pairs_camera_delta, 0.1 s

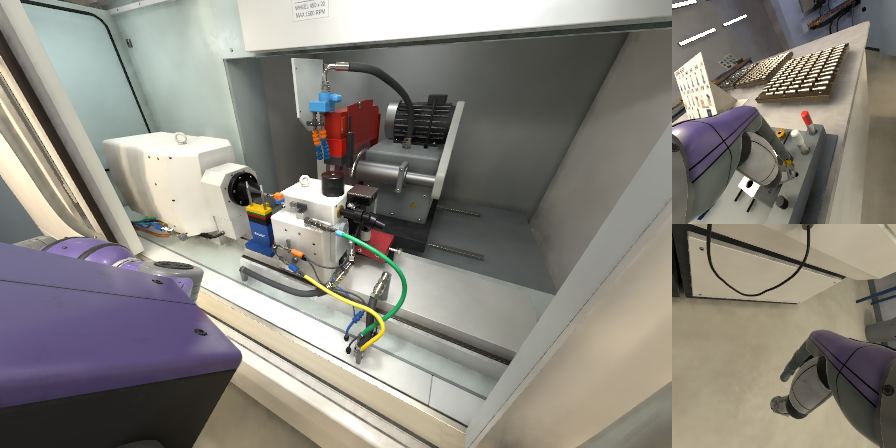R 330 838 195, -32 93 15, 90 25 34, 13, tips 14 27 125, 15 67 125, 6 43 74, -10 40 66. L -698 217 514, -13 79 60, 95 -8 31, 0, tips 15 -36 124, 16 -59 125, 6 -44 65, -10 -41 57. Base. Head 37 31. Camera 1456, 0 -85 -52

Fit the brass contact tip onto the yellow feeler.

R: position x=+0 y=+0 z=+0 grip=-1 thumb thumb_x=+0 thumb_y=+1 thumb_z=+0 index index_x=+0 index_y=-1 index_z=-1 middle middle_x=+0 middle_y=+0 middle_z=+0 ring ring_x=+0 ring_y=+0 ring_z=+0 | L: position x=-1 y=-30 z=-15 rotation rx=+0.0 ry=+0.0 rz=-0.1 grip=-1 thumb thumb_x=+1 thumb_y=-10 thumb_z=-3 index index_x=+1 index_y=+11 index_z=-3 middle middle_x=+0 middle_y=-1 middle_z=-2 ring ring_x=+0 ring_y=-1 ring_z=-1 | base forward=+0 left=+0 turn_left=+0.0
